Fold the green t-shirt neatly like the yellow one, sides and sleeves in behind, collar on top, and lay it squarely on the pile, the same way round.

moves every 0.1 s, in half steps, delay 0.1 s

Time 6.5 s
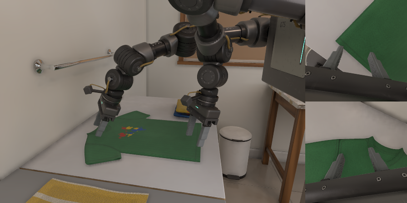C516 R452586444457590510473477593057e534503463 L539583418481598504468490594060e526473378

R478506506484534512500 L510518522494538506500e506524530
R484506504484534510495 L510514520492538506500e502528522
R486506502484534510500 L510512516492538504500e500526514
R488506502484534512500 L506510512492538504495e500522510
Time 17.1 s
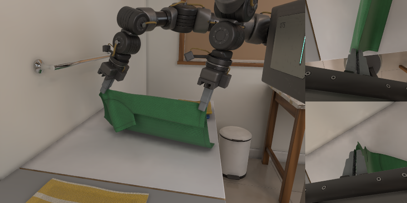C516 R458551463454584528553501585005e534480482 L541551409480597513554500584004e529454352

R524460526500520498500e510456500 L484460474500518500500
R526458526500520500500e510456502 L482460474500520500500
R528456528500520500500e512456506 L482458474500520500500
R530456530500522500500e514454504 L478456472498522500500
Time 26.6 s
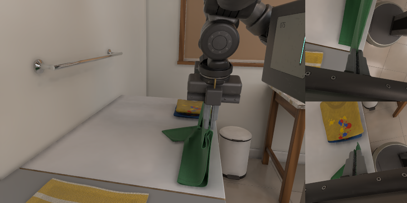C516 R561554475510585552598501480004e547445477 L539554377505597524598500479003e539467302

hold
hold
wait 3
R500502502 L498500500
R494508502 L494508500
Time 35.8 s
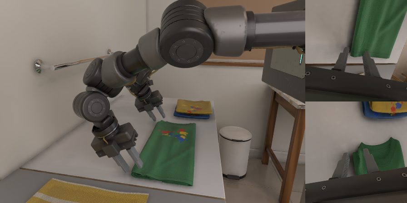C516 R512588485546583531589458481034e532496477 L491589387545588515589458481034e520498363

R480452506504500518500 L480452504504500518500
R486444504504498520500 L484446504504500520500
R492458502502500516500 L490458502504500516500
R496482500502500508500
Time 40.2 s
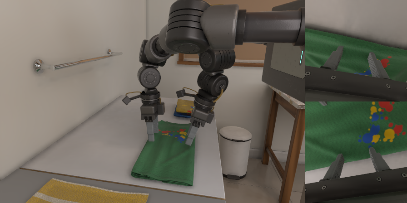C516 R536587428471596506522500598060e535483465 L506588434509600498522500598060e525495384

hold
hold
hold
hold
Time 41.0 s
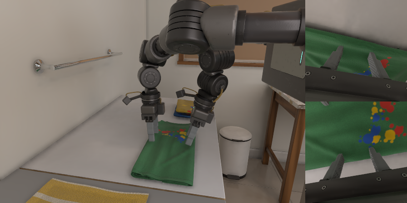C516 R536587428471596506521500598060e534483465 L506588434509600498521500598060e525496384

hold
hold
R500512496 L500512500
R498522496 L498522500
R498528496 L498528500
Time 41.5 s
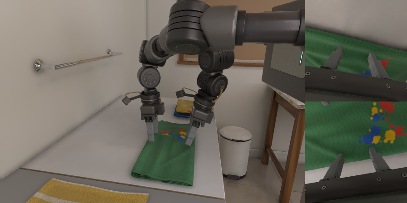C516 R536588428471596506521500598060e534483465 L506588434508600498521500598060e525496384

R498524498 L498524500
R500520498 L500520500
R500514500 L500516500
R500510500
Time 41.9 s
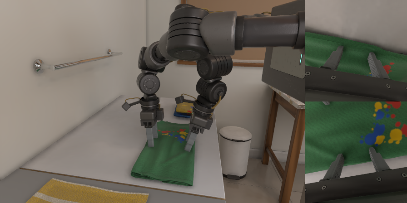C516 R535593427471596506521500598060e534488464 L505594434509600498521500598060e525500386

hold
L500502500
hold
hold
R500504500500500500494 L500502500500500500494
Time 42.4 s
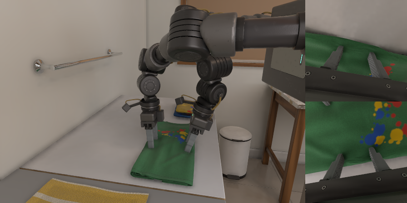C516 R535594427471595506521500598060e534489464 L505594434508600498521500598060e525500386

hold
hold
hold
R502506500500500500495 L498502500500502500496
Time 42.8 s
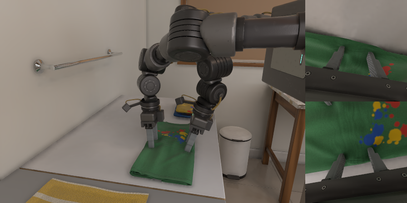C516 R535594427471595506521500598055e534489464 L505594434508600498521500598054e525500385

hold
L500502500500500500500
L500502500
R500506500500500498495 L500502500500500500494
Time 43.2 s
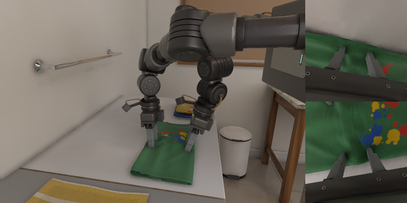C516 R535594427470595506521500598050e534489464 L505594434508600498522500598050e525500386

hold
hold
hold
R500506502500500500495 L498502500500500500495
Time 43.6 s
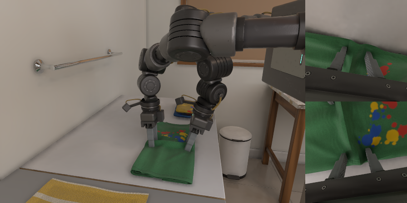C516 R535594427471595506521500598045e534489464 L505594434508600498522500598044e525500385

hold
hold
hold
R500506500500500500494 L500502500500500500495
hold
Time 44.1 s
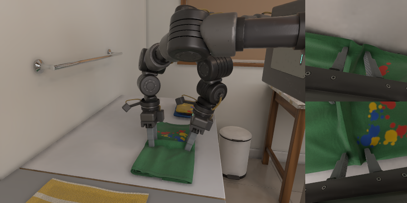C516 R535594427471595506521500598040e534489464 L505594434508600498522500598039e525500385

hold
hold
R500506500500500498495 L500502500500500498495
hold
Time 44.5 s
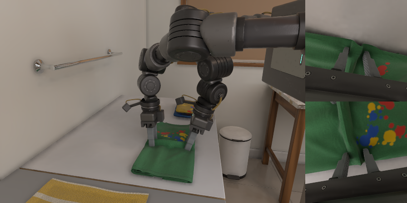C516 R535594427470595506521500598030e534489464 L505594434508600498522500598029e525500385

hold
hold
R502506502500500500495 L498502500500500500495
hold
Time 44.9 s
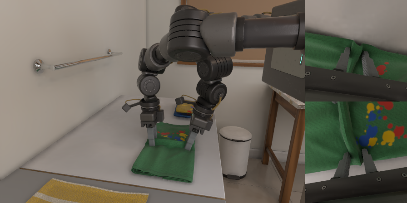C516 R535594427471595506521500598025e534489464 L505594434509600498522500598024e525500385

hold
L500502500
R500506500500500498495 L500502500500500500495
hold
hold
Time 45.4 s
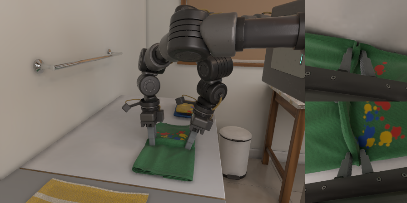C516 R535594427471595506521500598020e534489464 L505594434509600498522500598020e525500385

hold
R500506500500500500494 L500502500500500500494
hold
hold
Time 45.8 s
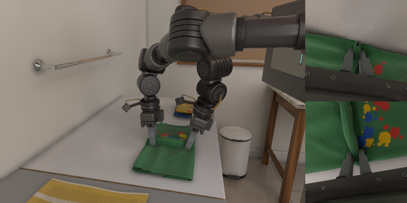C516 R535594427471595506521500598014e534489464 L505594434509600498522500598014e525500385

hold
R500506502500500500494 L498502500500500500494
hold
hold
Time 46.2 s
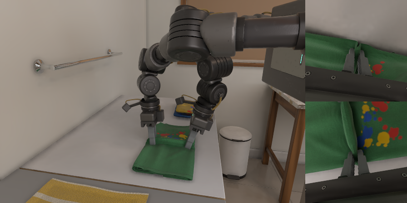C516 R535594427470595506521500598010e534489464 L505594434508600498522500598009e525500385

hold
R502506502500500498495 L500502500500498500495
R502506502500500498495 L500502500500498500495
hold
hold
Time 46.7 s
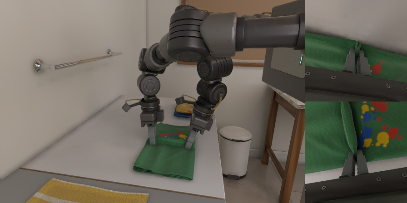C516 R535594427471595506521501598007e534489464 L505594434508600499521499598007e525500385

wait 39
R500504502
R502496502 L500492500
R502484502 L500482502
R502472502 L500472502
R500464500 L500464500
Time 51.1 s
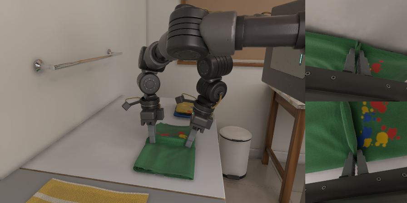C516 R535592427471596506521500598007e534488465 L505592434508600499521499598007e525499385

R502458500 L500458500
R502456502 L500454500
R500452502 L500452502e504456502
R502452502 L500450502e504448502
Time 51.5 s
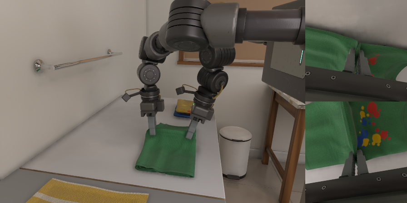C516 R536582428471596506521500598007e535479467 L505583434508600499521499598007e525492384

R502448502 L502448502e506448504
R502446502 L502448502
R502446502 L500448500
R502450500 L498448500e508454504
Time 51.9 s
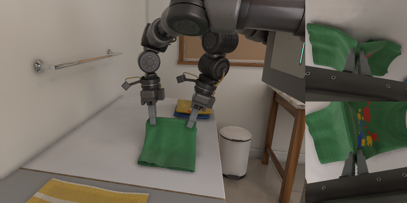C516 R536573428471595506521500598007e536472468 L505574435508600499521500598007e525484384

R502452500 L500450502e510452504
R502454500 L502454502
R502458502 L502458502
R500462502 L500460500
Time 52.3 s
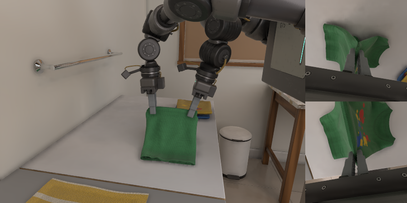C516 R536563428471596506521500598007e539463471 L506563435508600499521500598007e527475383

R500466502 L500466502
R500472500 L500472502e510472506
R502482500 L500484502e508482506
Re506488500
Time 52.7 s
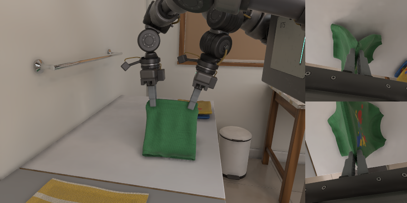C516 R536558428471596506521500598007e540459472 L505558435508600499521500598007e528471384

hold
hold
hold
hold
hold
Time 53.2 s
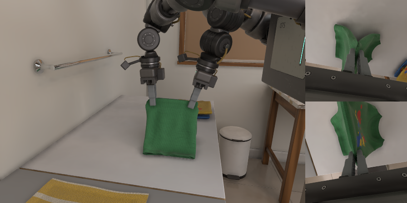C516 R536557428471596506521500598007e541458472 L505558435508600499521500598007e529470384

R500500500
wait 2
R500492502 L500490500
R502482502 L502482500
R502472502e512474504 L502472502
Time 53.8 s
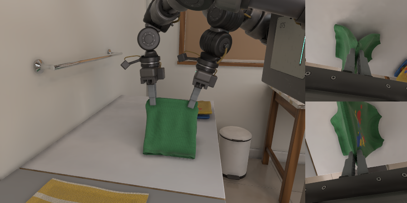C516 R536556429471596506521500598007e541456473 L505556435508600499521500598007e529469384

R502470502502500500500e518462498 L502470502
R502466502e526450496 L500464502502500502500
R502462502e526454500 L502462502e510470494
R502458502502500500500 L500458502e516460496
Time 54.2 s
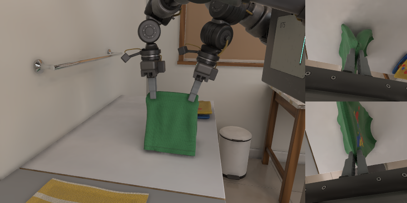C516 R536551429471595507521499598007e544451472 L505551436508600499521499598007e530466384

R502456504 L502458504502500500500e516462500
R500456504502500498500 L502456506
R500456504 L500454504502500500500
R500456504502500500500 L500454502502500500500
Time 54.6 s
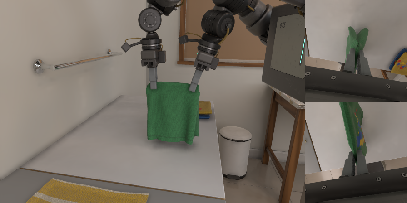C516 R537542430472596508521498598007e549443474 L506542437507600501521498598007e532459383

R502456504502500500500 L500456502504500502500
R502458502 L502458502
R502460502502500500500 L502460504
R500462502 L502464504502500500500
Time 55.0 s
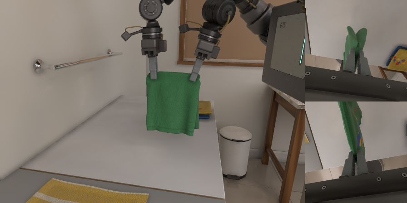C516 R537534430472595509521497598007e552438477 L506534437507600503521496598007e535454382

R502468504502500500500 L502468504
R500472502 L500472502
R502478502502500498500 L500476500
R500486500 L500486500e510484500
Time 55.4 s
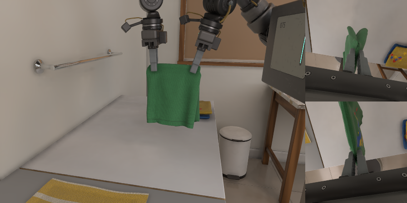C516 R537527431472595510520496598007e556434479 L506528438507600503521495598007e537450382

R500494500
R500498500
L500500500
hold
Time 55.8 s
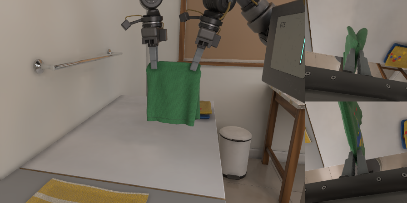C516 R537526431472596511520495598007e556433479 L506526438507600503521495598007e538448383

hold
hold
hold
hold
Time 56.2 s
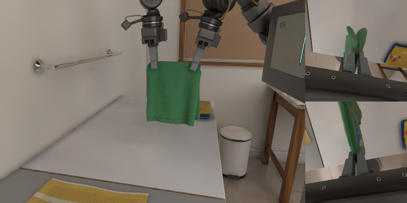C516 R537526431472595511521495598007e556433479 L506526438507600503521495598007e538448383

hold
hold
hold
hold
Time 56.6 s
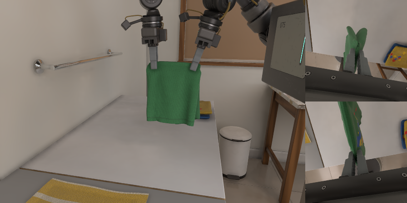C516 R537526431472595511521495598007e556433479 L506526438507600503521495598007e538448383

B500500497
B500500490
B500500478
B500500465
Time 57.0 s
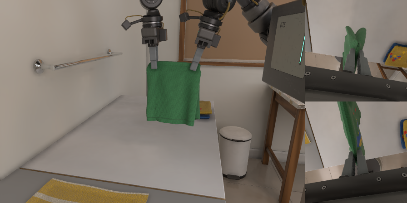C516 R537526433473595512523495597007e558433481 L507526441507600504524495597007e537448386

L502500504 B500500453
R502500504 L502500506500502500500 B500500443
R502500504500502502500 B500500435
B500500429
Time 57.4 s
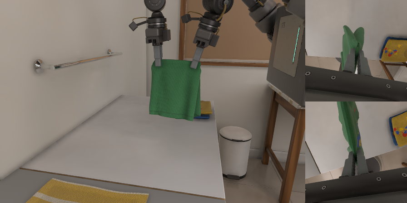C516 R541526447474595515536495593007e566433489 L511526458507600503537495593007e535448397

B500500423
B500500421
B500500419
B500500420
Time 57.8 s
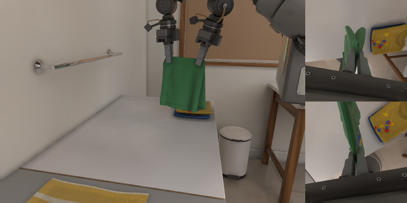C516 R552526471478595521558495581007e589433506 L526527489508600501559495581007e534449426

B500500421
B500500425
B500500431
B500500439
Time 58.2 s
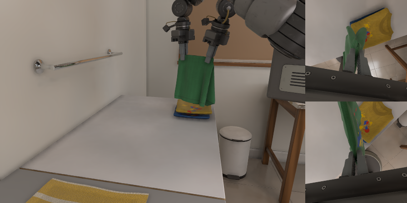C516 R566526488483595525575495566007e610433515 L545526512508600499575495566007e538449448

B500500449
B500500458
R498498498 L498498498 B500500470
L498498498502500500500 B500500482
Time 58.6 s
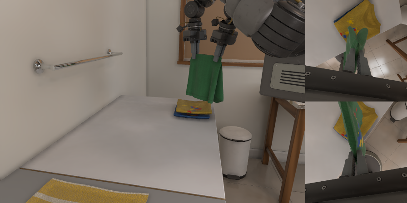C516 R575526496486595527582495557007e620433517 L557526522507600498582495557007e543449459

hold
R496500496 L496500498
hold
hold
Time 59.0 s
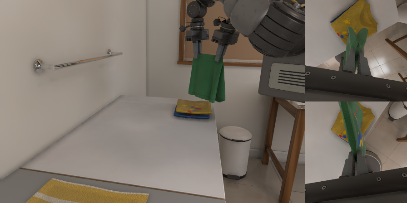C516 R576526497487595528583495555007e624433518 L559526523507600499583495555007e543448461

hold
hold
hold
hold
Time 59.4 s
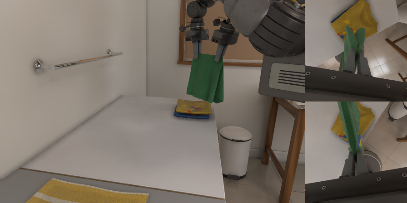C516 R576526497487595528583495556007e623433517 L559526523507600499583495555007e543448461

hold
hold
hold
hold
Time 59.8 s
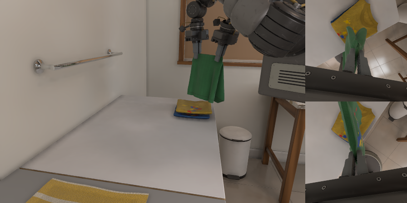C516 R576526497487595528583495556007e623433517 L559526523507600499583495555007e543448461

hold
hold
hold
hold
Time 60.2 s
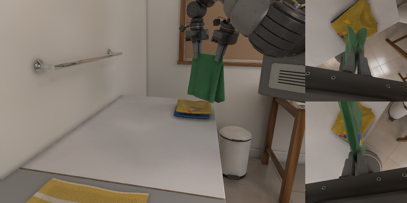C516 R576526497487595528583495556007e623433517 L559526523507600499583495555007e543448461

hold
hold
hold
hold
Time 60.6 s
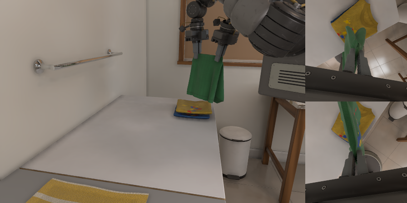C516 R576526497487595528583495556007e623433517 L559526523507600499583495555007e543448461

R502500510500498498500 L498500506500498498500
R504500520500494496500 L494500514500494496500
R506500530502490494500 L492500522502492496500
R506500534504488494500e518490506 L494500526504490496500
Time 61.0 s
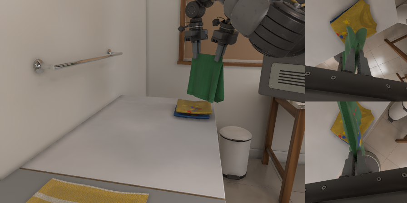C516 R576526499488595527581494558007e624433519 L558526525509600499581493558007e543449462

R504500536504486496500e522482498 L494500528506488494500
R504498538504486496500e522484502 L494498528506484492500
R506498542504484494500 L492498532506484492500
R506500548506484494500 L492500536508484492500
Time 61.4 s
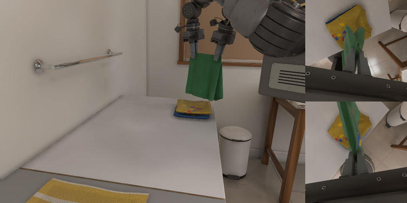C516 R577526508489595529574489566007e629431521 L556526531514599504574487566007e544453464

R508502552506482494500 L492502538508482492500
R508500552506482494500 L492500538508480492500
R506498554508480494500 L492500538510480492500
R506498556508480494500 L492498538510480492500
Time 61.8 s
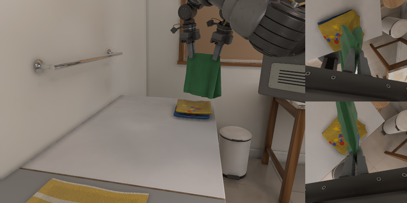C516 R578526518488594531564483575007e632432525 L555527539518598511565480574007e543456466

R506500558508480494500 L490500540510478492500
R504500558508480494500 L492500542510478492500
R506500560508478494500 L492500542512478494500
R506498560510478494500 L494500542512478494500
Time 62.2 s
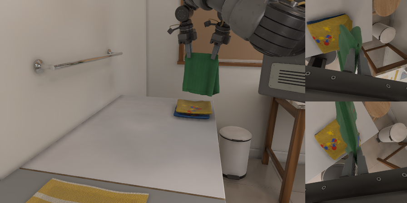C516 R579526530488593534552477582007e637433530 L553527547520596520552472580007e543460468

R504500558510478496500e522502516 L492498540512478494500
R502500556510478496500e522504516 L494498540512478494500
R504498556508480496500e522514524 L494500538512478494500
R504500556508480496500e522518528 L494500536512480494500
